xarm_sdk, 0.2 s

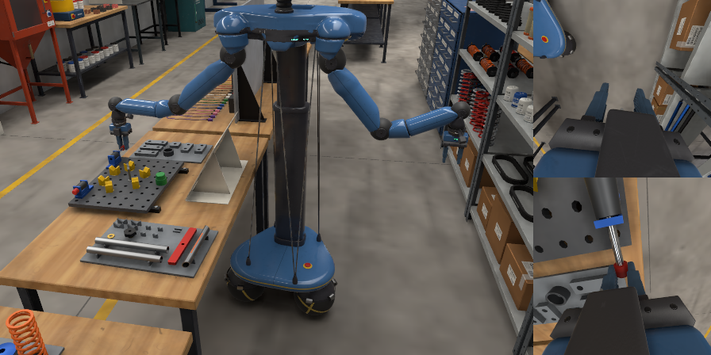R 137 -806 79, 0 0 -100, 10 -100 0, 21. L 37 745 148, 0 1 -100, 0 100 1, 47. Base. Camera 1928 480 1028, -84 -25 -48, -28 96 -2
right.set_servo_cartesian([136.6, -806.4, 78.6, -180.0, -0.2, 5.6])
right.set_gripper_position(187)
left.set_servo_cartesian([37.3, 744.9, 147.7, 179.2, -0.2, 179.8])
left.set_gripper_position(428)
base.move(0.0, 0.0, 0.0)

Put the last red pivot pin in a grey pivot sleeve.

right.set_servo_cartesian([137.6, -805.7, 79.4, -180.0, -0.2, 5.7])
right.set_gripper_position(97)
left.set_servo_cartesian([37.3, 745.1, 147.5, 179.2, -0.2, 179.8])
base.move(0.1, 0.0, 0.0)
